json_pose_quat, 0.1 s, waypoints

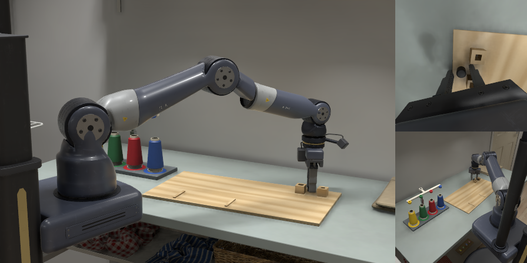R 669 -273 25, 0 0 -100, -79 -61 0, 40. Camera -758 -1106 544, 73 65 -21, 67 -74 0
{"arm": {"position": [0.669, -0.273, 0.025], "rotation": [0.002, 0.897, -0.442, -0.001], "gripper": 0.040}}

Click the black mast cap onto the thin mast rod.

{}
